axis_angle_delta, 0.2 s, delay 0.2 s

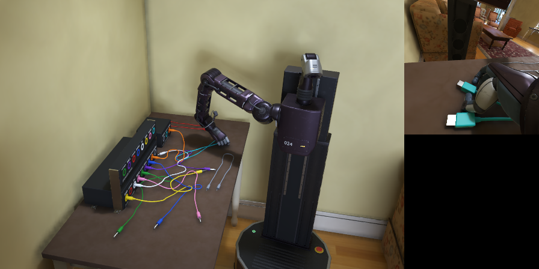R -107 -399 -1, -37 23 -90, 52 86 0, 14, tips 14 21 91, 14 58 91, 5 37 62, -8 34 55, -18 33 50. Base. Camera 1624 171 1054, -81 -33 -48, -38 92 1

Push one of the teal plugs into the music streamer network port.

position: -0.2 -0.1 -0.1; rotation: 0.11 -0.10 -0.99 0.5; gripper: 0.7; thumb: 0.1 0.5 0.0; index: 0.1 -0.5 0.0; middle: 0.0 0.0 0.1; ring: 0.0 0.0 0.0; little: 0.0 0.0 0.0
base: 0.0 0.0 0.0
